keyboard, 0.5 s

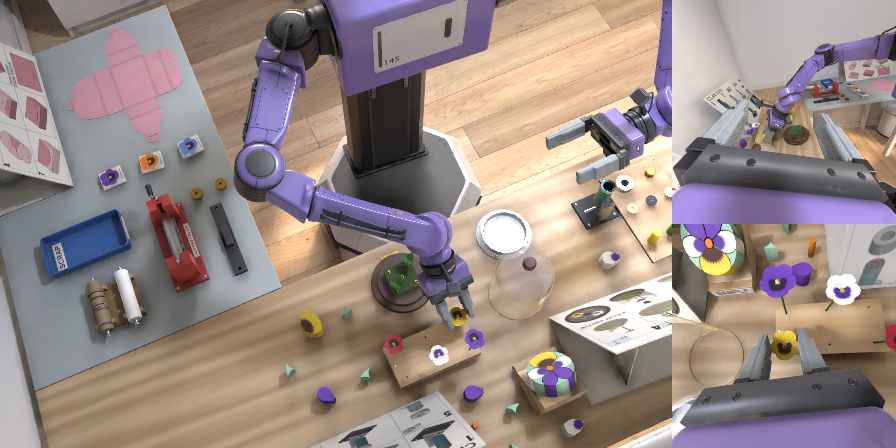R 131 1452 437, 29 79 -53, -87 -1 -49, 38. L 322 1191 647, -92 7 -38, -34 34 88, 94. Base. Camera 2332, -7 91 41, 100 8 0

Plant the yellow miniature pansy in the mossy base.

R> a4 r39 w3 x4
